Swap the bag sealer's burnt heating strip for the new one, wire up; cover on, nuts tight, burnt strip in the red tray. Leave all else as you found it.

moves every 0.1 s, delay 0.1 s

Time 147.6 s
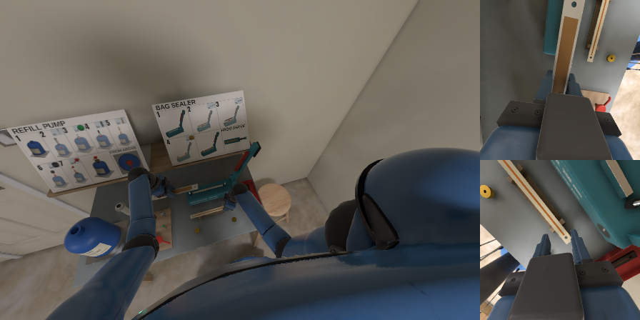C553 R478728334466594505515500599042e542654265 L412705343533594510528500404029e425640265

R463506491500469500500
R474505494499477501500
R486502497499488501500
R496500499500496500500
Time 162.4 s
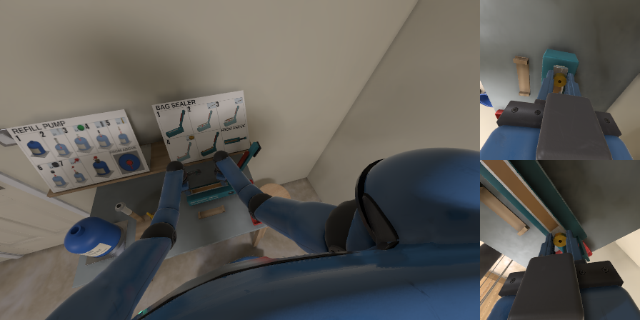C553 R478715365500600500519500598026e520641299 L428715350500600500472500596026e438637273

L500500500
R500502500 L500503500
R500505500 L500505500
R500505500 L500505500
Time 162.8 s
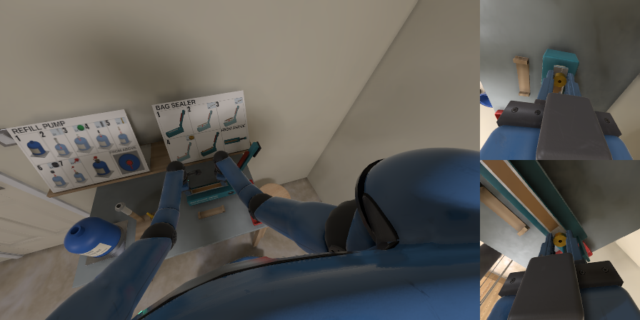C553 R478715365500600500519500598026e520640299 L428715350500600500472500596026e438637273

R500504500 L500504499
R500502500
L500501500
hold
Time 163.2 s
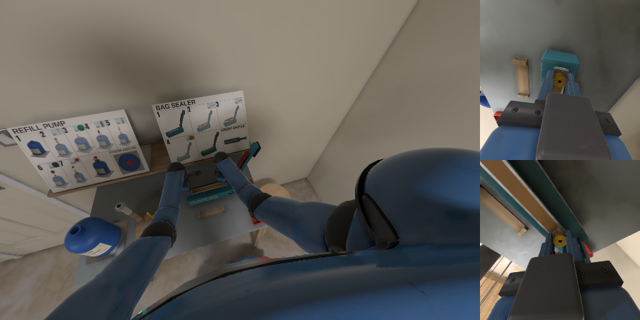C553 R478717366500600500519500598026e520640300 L427717351500600500472500596026e438637274

hold
R500502500500523500500 L500501500500523500500
R500502500500545500500 L500501500500545500500
R500502500500553500500 L500501500500552500500
R500502500500554500500 L500501499500553500500
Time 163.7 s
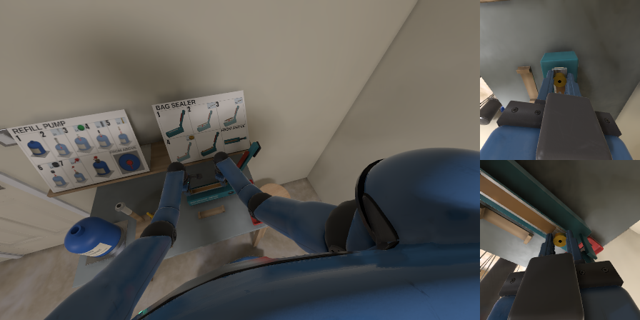C553 R478717366500600500550500586026e520640300 L427717351500600500506500600026e438637274

R500502500500554500500 L500501499500554500500
R500502500500554500500 L500501499500554500500
R500502500500554500500 L500501499500553500500
R500502500500554500500 L500501499500553500500
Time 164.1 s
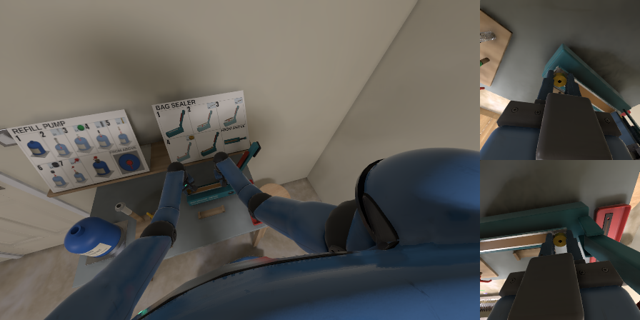C553 R478717365500600500598500522026e520640300 L427717351500600500578500563026e438637274

R500502500500554500500 L500501499500553500500
R500502500500554500500 L499501499500553500500
R500502500500554500500 L499501499500554500500
R500502500500554500500 L499501499500553501500
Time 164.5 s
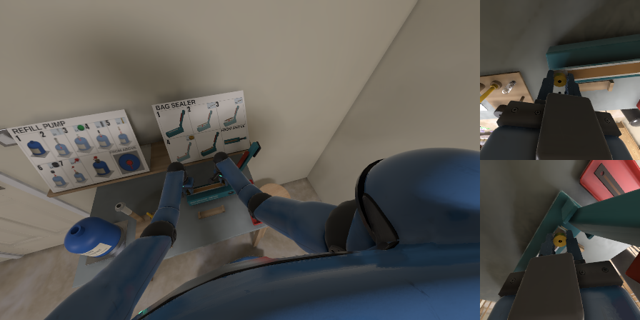C553 R478717365500600500582500443026e520640300 L427717351500600500599500486026e438637274

R500502500500554500500 L499501499500553501500
R500502500500551500515 L499501499499550500515
R500502500500531500507 L499501499499531501507
R500502500500511500500 L499501499500510501500
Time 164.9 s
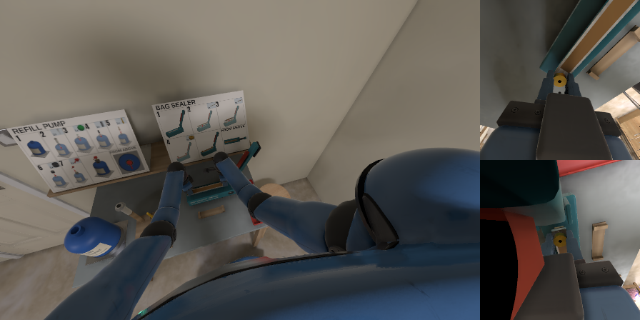C553 R478717366500600500511500401026e519640300 L428717351500600500555500416026e438636275

hold
hold
hold
R500499500500496500500 L500499500500496500500
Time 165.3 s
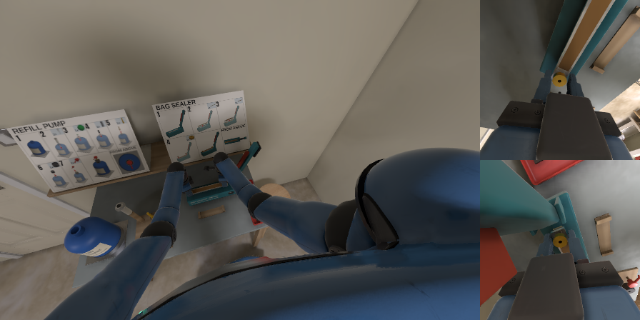C553 R478717365500600500507500400033e520640300 L428717350500600500552500414033e438637274

R500499499500477500500 L500499500500477500500
R500499499500457500500 L500499500500457500500
R500499500500448500500 L500500500500449500500
R500499500500447500500 L500500500500447500500
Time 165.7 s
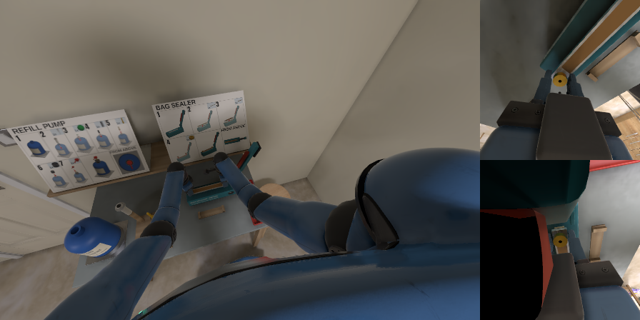C553 R478717365500600500541500409033e520640300 L427717350500600500578500437033e438636274

R500500500500447500500 L500499500500446500500
R501500500500447500500 L501499500500447500500
R501499500500447500500 L501500500500447500500
R500499499500446500500 L500500500500446500500
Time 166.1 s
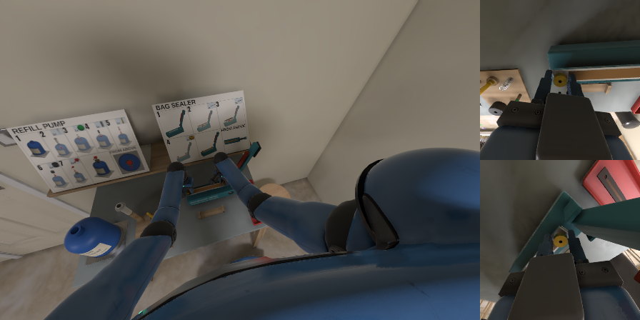C553 R478717365500600500594500467033e520640299 L428717350500600500599500514033e438636274

R500500499499446500500 L500499500500447500500
R500500500499447500500 L500499499500447500500
R500499500500447500500 L500499499500447500500
R500499500501447500500 L500500500500447500500
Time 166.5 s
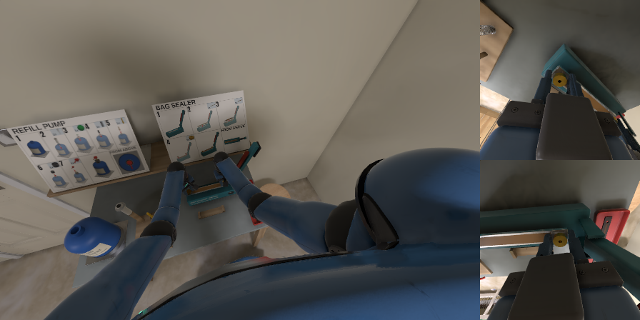C553 R478717365500600500583500556033e520640300 L428717350500600500549500587033e438637274

R500499500500447500500 L500500500500446500500
R500500499500450500500 L500499500501450500500
R500500500500469500500 L500499500501470500500
L501500500500490500500
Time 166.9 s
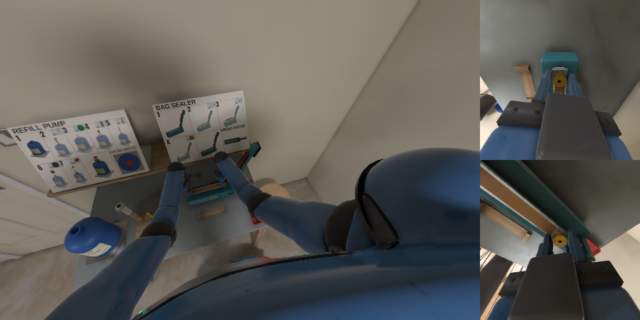C553 R478717365500600500522500597033e520640300 L427717350500600500476500597033e438637274

R500499500
R500499499500500500483 L500500500500500500483
hold
R500500500
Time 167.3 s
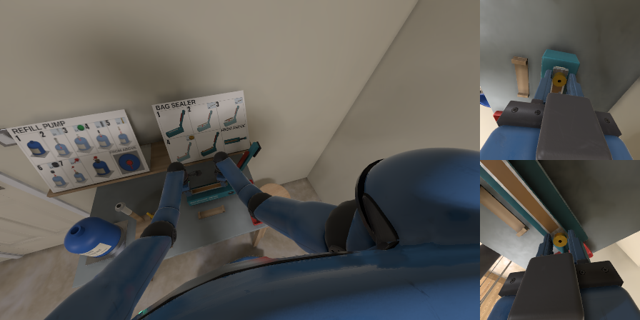C553 R478717365500600500519500598033e520640300 L428717350500600500472500596033e438637274

hold
hold
hold
R501500500500504500500 L500499500500504500500
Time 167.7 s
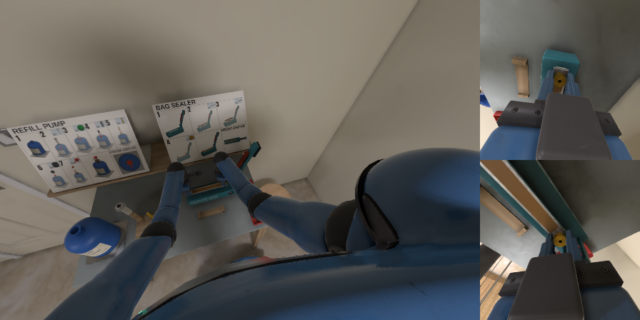C553 R478717365500600500519500598025e520640300 L428717350500600500472500596026e438637274

R501500500500523500500 L500499500500523500500
R500500500500543500500 L500499500500543500500
R500500500500552500500 L500499500500552500500
R500500500500553500500 L500499500500553500500
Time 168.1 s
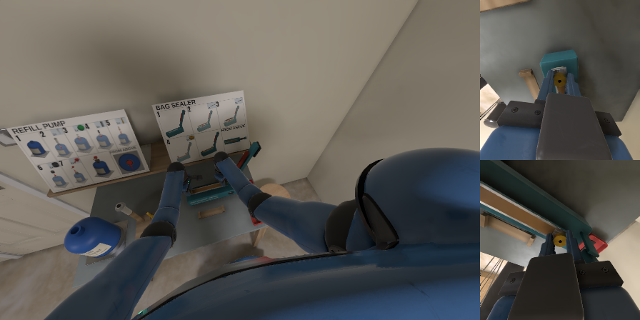C553 R478717365500600500568500574025e520640300 L428717350500600500527500596026e438637274

R500500500500553500500 L500499500500553500500
R500500500500553500500 L500499500500554500500
R500500500500553500500 L500499500500553500500
R500500500500554499500 L500499500500553500500
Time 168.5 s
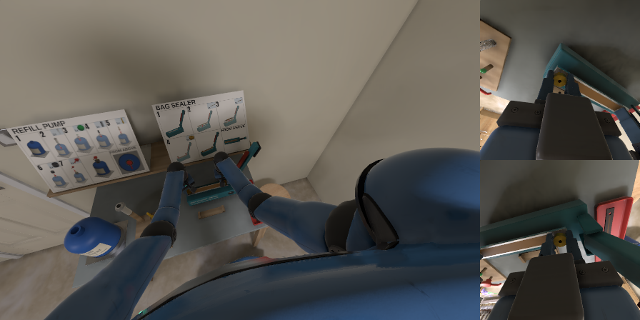C553 R478717365500600500599500511025e520640300 L428717350500600500584500555026e438637274

R500500500500554500500 L500499500500554500500
R500500500500553500500 L500499500500553500500
R500500500500553500500 L500499500500553500500
R500500500500554500500 L500499500500554500500
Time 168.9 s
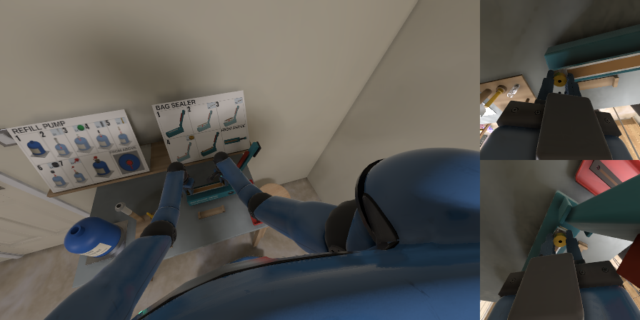C553 R478717365500600500569500427025e520640300 L428717350500600500594500467026e438636274

R500500500500553500500 L500499500500554500500
R500500500500549500514 L500499500500549500514
R499500500500531500508 L500499500500530500507
L500499500500510500500
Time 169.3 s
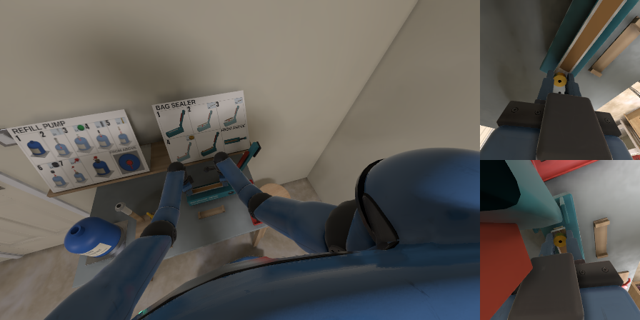C553 R478717365500600500511500401027e520640300 L428717350500600500555500417026e438636274

hold
R501500500500500500500 L500500499500500500500
hold
R500499499500496500500 L500500499500496500500
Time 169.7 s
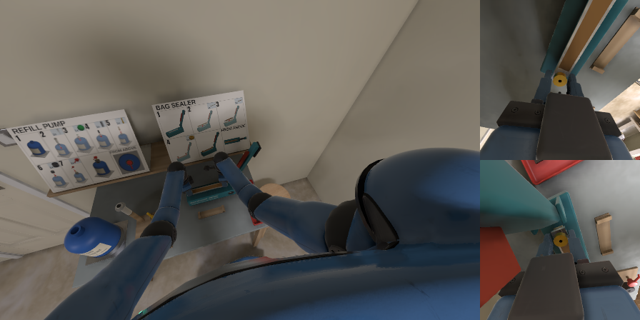C553 R478717365500600500507500400033e520640300 L428717350500600500552500414033e438636274

R500499499500477500500 L500500500500477500500
R500500500500457500500 L500500500500457500500
R500500500500448500500 L500500500500448500500
R500499500500447500500 L500500499500447500500
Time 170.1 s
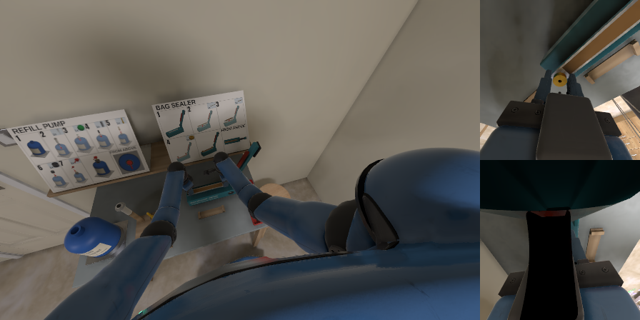C553 R478717365500600500550500413033e520640300 L428717350500600500584500445033e438636274

R500500499500447500500 L500499499500447500500
R500500499500447500500 L500499500500447500500
R500500500500447500500 L500500500500447500500
R500499500500446500500 L500500500500447500500
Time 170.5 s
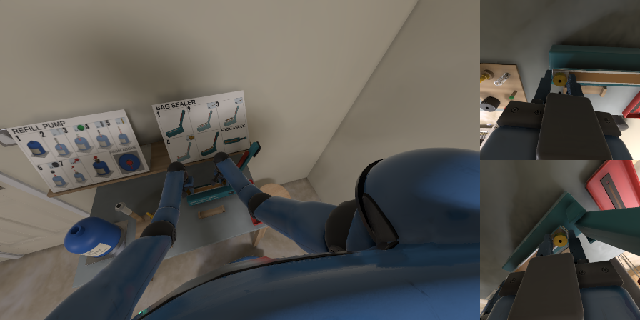C553 R478717365500600500597500477033e520640300 L428717350500600500597500524033e438637274

R500499500500446500500 L500500500500447500500
R500500500500447500500 L500499500500446500500
R500500500500447500500 L501499500500446500500
R500499500500447500500 L501500499501447500500
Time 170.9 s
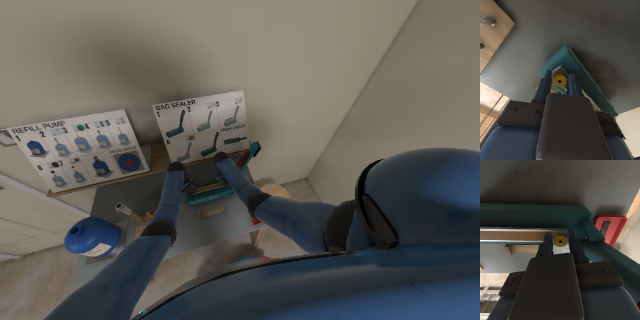C553 R478717365500600500583500556033e520640300 L428717350500600500548500588033e438636274

R500499500500447500500 L500500499501447500500
R500500499500450500500 L500500500500450500500
R501500499500469500500 L500499501500470500500
L500499500500490500500
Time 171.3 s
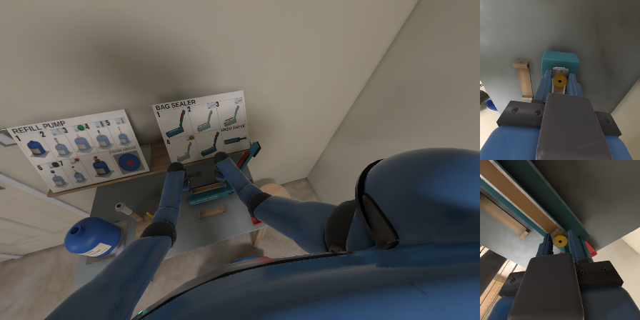C553 R478717365500600500520500598033e520640300 L428717351500600500474500596033e438637274

hold
R500500500500500500483 L500500500500500500483
hold
hold
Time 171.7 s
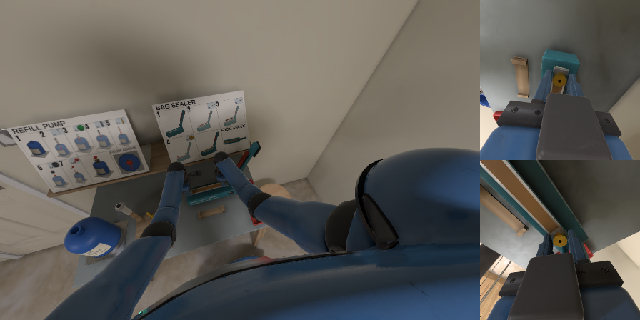C553 R478717365500600500518500598033e520640300 L428717350500600500472500596033e438637274

hold
hold
hold
R500499500500504500500 L500500500500504500500
R500499500500523500500 L500500500500523500500
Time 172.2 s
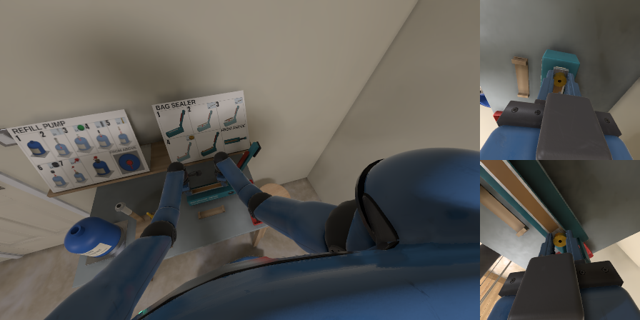C553 R478717365500600499518501598026e520640300 L428717350500600500472500596026e438637274

R500499500500543500500 L500500500500543500500
R500499500500552500500 L500500500500552500500
R500499500500553500500 L500500500500553500500
R500499500500553499500 L500500500500553500500
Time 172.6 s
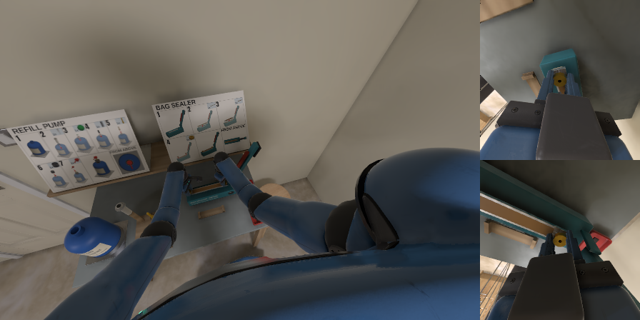C553 R478717365500600500567501574026e520640300 L428717350500600500526500596026e438637274

R500499500500553499500 L500500500500553500500
R500499500500554500500 L500500500500554500500
R500499500500554500500 L500500500500554500500
R500499500500553500500 L500500500500553500500
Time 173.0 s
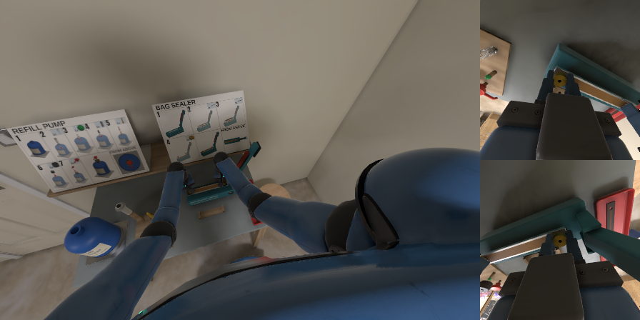C553 R478717365500600500600500501026e520640300 L428717350500600500589500546026e438637274

R500499500500553500500 L500500500500553500500
R500499500500554499500 L500500500500553500500
R500499500500554499500 L500500500500554500500
R500499500500553500500 L500500500500554500500
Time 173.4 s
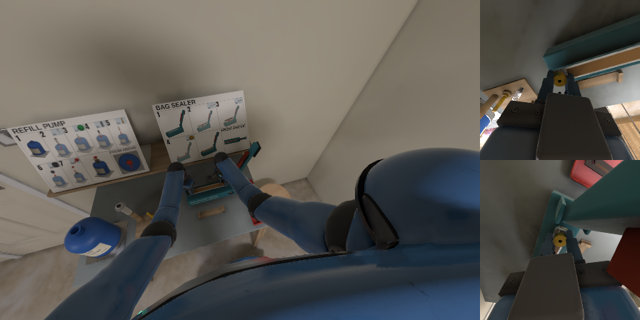C553 R478717365500600500561500420026e520640300 L428717350500600500590500457026e438636274

R500499500500549500514 L500500500500549500514
R500499500500531500507 L500500500500530500507
L500500500500511500500
hold
